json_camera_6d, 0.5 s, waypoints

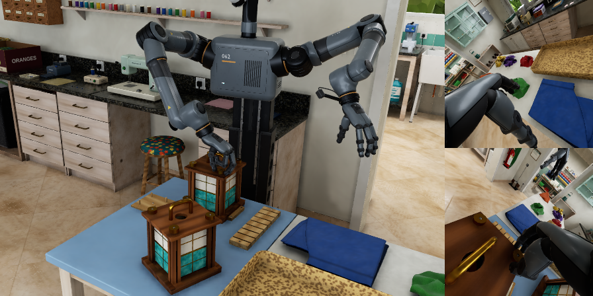R -4 73 1493, -5 93 37, 94 17 -31, 30, tips 16 23 123, 26 70 124, 6 70 125, -13 40 65. L 414 -7 1360, -3 92 38, -43 -36 83, 96, tips 17 13 122, 29 -106 123, 6 -107 125, -18 -107 121. Base. Camera 824, 3 -93 -37
{"right": {"position": [-0.004, 0.073, 1.493], "rotation": [0.349, -0.326, 0.879, 0.936, 0.174, -0.308], "gripper": 0.030, "thumb": [0.016, 0.023, 0.123], "index": [0.026, 0.070, 0.124], "middle": [0.006, 0.070, 0.125], "ring": [-0.013, 0.040, 0.065]}, "left": {"position": [0.414, -0.007, 1.360], "rotation": [-0.905, 0.136, -0.404, -0.425, -0.357, 0.832], "gripper": 0.096, "thumb": [0.017, 0.013, 0.122], "index": [0.029, -0.106, 0.123], "middle": [0.006, -0.107, 0.125], "ring": [-0.018, -0.107, 0.121]}, "base": [0.000, 0.000, 0.000]}

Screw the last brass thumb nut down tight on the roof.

{"right": {"position": [-0.003, 0.073, 1.493], "rotation": [-0.647, -0.304, 0.700, 0.761, -0.196, 0.618], "gripper": 0.030, "thumb": [0.017, 0.023, 0.123], "index": [0.026, 0.070, 0.125], "middle": [0.006, 0.069, 0.125], "ring": [-0.013, 0.040, 0.066]}, "left": {"position": [0.415, -0.006, 1.360], "rotation": [-0.905, 0.135, -0.404, -0.425, -0.358, 0.831], "gripper": 0.096, "thumb": [0.017, 0.013, 0.122], "index": [0.029, -0.106, 0.124], "middle": [0.006, -0.107, 0.125], "ring": [-0.018, -0.107, 0.121]}, "base": [0.000, 0.000, 0.000]}
